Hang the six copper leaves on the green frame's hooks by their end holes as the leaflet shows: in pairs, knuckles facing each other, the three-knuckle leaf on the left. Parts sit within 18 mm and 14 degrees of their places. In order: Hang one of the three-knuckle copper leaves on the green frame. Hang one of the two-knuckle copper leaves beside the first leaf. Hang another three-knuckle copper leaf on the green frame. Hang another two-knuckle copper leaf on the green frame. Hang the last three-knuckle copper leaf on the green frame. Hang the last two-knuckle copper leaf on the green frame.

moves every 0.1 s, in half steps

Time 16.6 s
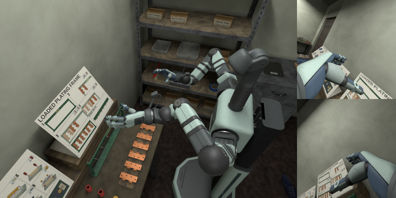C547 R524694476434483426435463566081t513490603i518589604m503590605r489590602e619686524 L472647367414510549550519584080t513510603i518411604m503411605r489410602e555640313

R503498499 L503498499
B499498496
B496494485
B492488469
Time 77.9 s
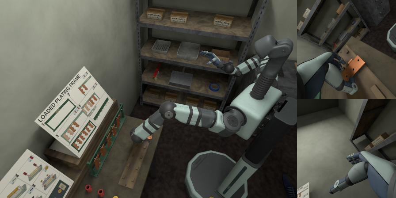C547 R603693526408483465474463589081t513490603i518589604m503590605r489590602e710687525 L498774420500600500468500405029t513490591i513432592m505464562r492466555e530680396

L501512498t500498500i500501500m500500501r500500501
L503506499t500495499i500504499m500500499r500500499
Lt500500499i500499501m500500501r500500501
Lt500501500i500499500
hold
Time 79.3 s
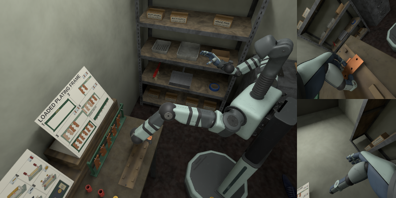C547 R603693526408483465474463589081t513490603i518589604m503590605r489590602e710687525 L498775419500600500468500405017t514483590i514442591m505464562r492466555e530682395

Lt500497499i500502499r500500497
Lt500499500m500500497
Lr500500498
Lm500500498r500500498
Lr500499498
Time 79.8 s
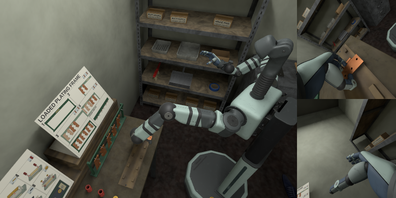C547 R603693526408483465474463589081t513490603i518589604m503590605r489590602e710687525 L498775419500600500468500405017t514482590i514441591m505464558r492466551e530682395

hold
hold
L503494499
L503484499500498500500
L500464504496486498500t500497499i501505499
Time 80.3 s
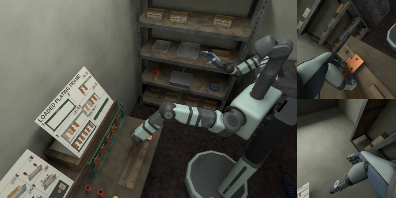C547 R603694526408483465473463589081t513490603i518589604m503590605r489590602e710687525 L498774419500600500469500405017t514482591i514441591m505464558r492465551e530680396

L498450508490468498500
L499448513485440495500
L498454514483418494500
L495460515486408496500
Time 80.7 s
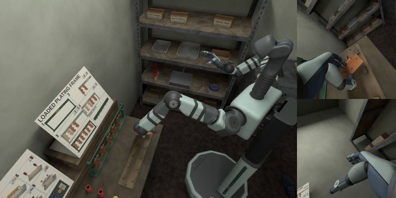C547 R603693526408483465474463589081t513490603i518589604m503590605r489590602e710687525 L497764422505599491509491401016t514482591i514442591m505464558r492465551e536665402

L492466516494406499500
L491468516502404501500
L488470516507404503500
L486472520515406507500
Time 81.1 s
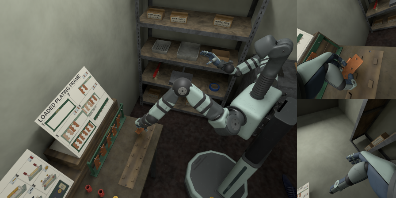C547 R603693526408483465474463589081t513490603i518589604m503590605r489590602e710687525 L494757426510599498573491432016t514482591i514442591m505464558r492465551e547652409

L488474521519408511500
L485476522526408514500
L485480522533412520500
L485484522537418524500
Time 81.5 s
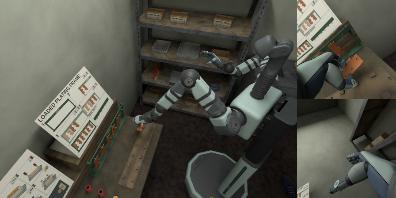C547 R603693526408483465474463589081t513490603i518589604m503590605r489590602e710687525 L491752432494598520599508492016t514482591i514442591m505464558r492465551e556648419

L484486521540424527500
L484490521544428529500
L483492523547432533500
L480494524552434540500
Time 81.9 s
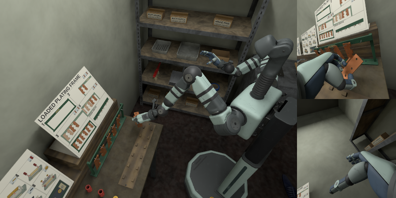C547 R603693526408483465474463589081t513490603i518589604m503590605r489590602e710687525 L486750439460583538586520548016t514482591i514442591m505464558r492465551e561655432

L478496523556436546500
L478498525561442550500
L475502526564448556500
L470508526564454558500
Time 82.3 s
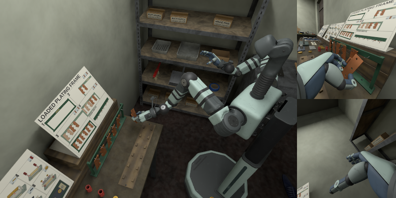C547 R603694526408483465474463589081t513490603i518589604m503590605r489590602e710687525 L481750445420544541550512586016t514482591i514442591m505464558r492465551e561677444

L465510523558462555500
L468508516541476541500e501608507
L474504508519490520500e504560502
L485500504
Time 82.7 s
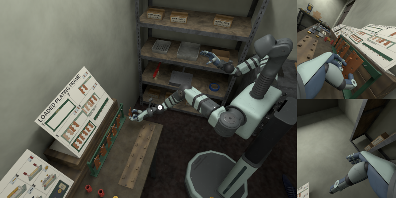C547 R603694526408483465474463589081t513490603i518589604m503590605r489590602e710686525 L474751449405507532531496595016t514482591i514442591m505464558r492465551e561698446

hold
hold
hold
hold
hold
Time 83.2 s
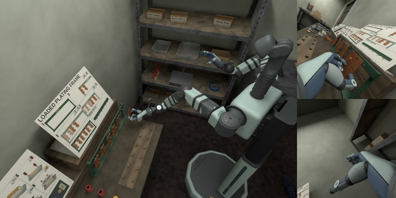C547 R603694526408483465474463589081t513490603i518589604m503590605r489590602e710687525 L473751449405507532531496595016t514482591i514442591m505464558r492465551e560699446

hold
L500498496
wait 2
L497500497
L487502500
L476504504
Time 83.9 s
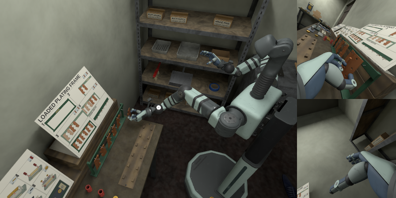C547 R603694526408483465474463589081t513490603i518589604m503590605r489590602e710687525 L472751450405507532531496595016t514482591i514442591m505464558r492465551e560699446

L479504503
L487502500
L494502499
L494500499
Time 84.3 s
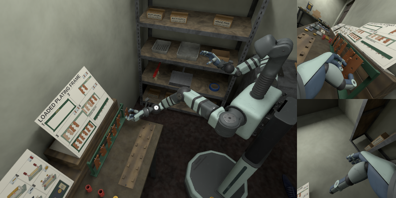C547 R603694526408483465474463589081t513490603i518589604m503590605r489590602e710687525 L468752451405507532532496595016t514482591i514442591m505464558r492465551e559702445

L492500498
L489502499502502501500
L486504502503504499500
L480504504503506499500
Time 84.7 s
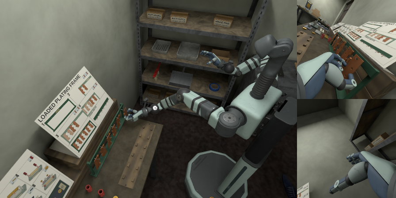C547 R603694526408483465474463589081t513490603i518589604m503590605r489590602e710687525 L466753452406507533533495594016t514482591i514442591m505464558r492465551e558704444

L478506505503506499500
L480506504503506499500
L488502501503504499500
hold
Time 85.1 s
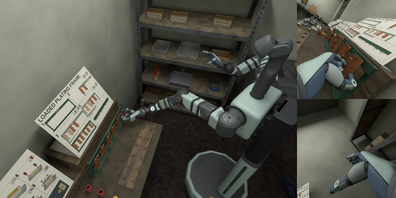C547 R603694526408483465474463589081t513490603i518589604m503590605r489590602e710687525 L462754453407507537537494593016t514482591i515442591m505464558r492465551e556706443

hold
hold
hold
hold
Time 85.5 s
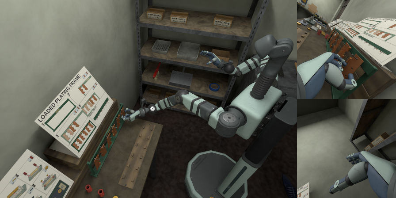C547 R603694526408483465474463589081t513490603i518589604m503590605r489590602e710687525 L462754453407507537537493593016t514482591i515442591m505464558r492465551e556706442

hold
L502502496
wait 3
Lt500498499i500502499
Lt499500500i500501500
Lt500501500i500499500
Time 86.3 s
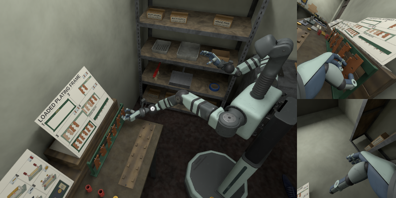C547 R603694526408483465474463589081t513490603i518589604m503590605r489590602e710687525 L462754453407507537537493593017t514482591i515441591m505464558r492465551e556706442

hold
Lt500502500i500498500
Lt499504500i499496500m500500502r500501502
Lt498506500i499493500m500500503r500501503
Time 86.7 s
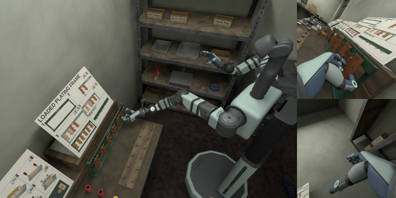C547 R603694526408483465474463589081t513490603i518589604m503590605r489590602e710687525 L462754453407507537537493593021t514485591i514438591m505464559r492466552e556706442

Lt499508501i499491501m500500504r500501504
Li499493501
Lr500500502
Lt500501500
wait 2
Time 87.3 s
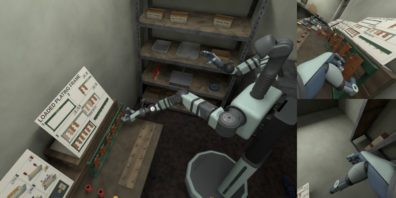C547 R603694526408483465474463589081t513490603i518589604m503590605r489590602e710687525 L462754453407507537537493593032t513492592i513430592m505464562r492466555e556706442

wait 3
L504498495m500500501
L511498494
L523496489
L538492480
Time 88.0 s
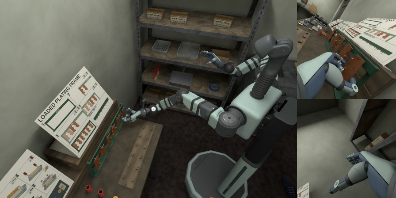C547 R603694526408483465474463589081t513490603i518589604m503590605r489590602e710687525 L464754452407507537537493593032t513492592i513430592m505464563r492466555e557704443

L557482471497498492500
L578470461492496479500
L589460455487494466500
L591452450483492457500
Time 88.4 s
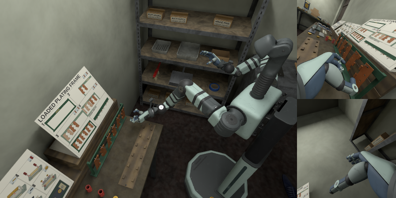C547 R603694526408482465474463589081t513490603i518589604m503590605r489590602e710687525 L479749445409522534533493594032t513492592i513430592m505464563r492466555e560683445

L589446446482490454500
L585444445483490455500
L571452451487494466500
L550464464491496481500
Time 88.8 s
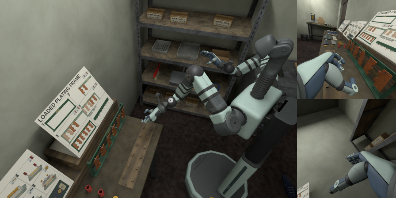C547 R604693526408482465474463589081t513490603i518589604m503590605r489590602e710687525 L497739434418552525526496596032t513492592i513430592m505464563r492466555e566656437

L528478478497498492500
L511492490
hold
L499500497
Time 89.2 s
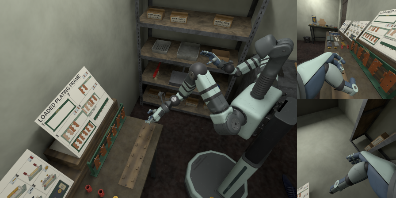C547 R603694526408483465474463589081t513490603i518589604m503590605r489590602e710686525 L501736431420555523526497597032t513492592i513430592m505464563r492466555e567652434

hold
hold
hold
hold
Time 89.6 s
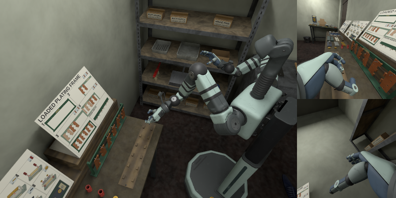C547 R603694526408483465474463589081t513490603i518589604m503590605r489590602e710687525 L501736431420555523525497597032t513492592i513430592m505464563r492466555e567652434

hold
hold
hold
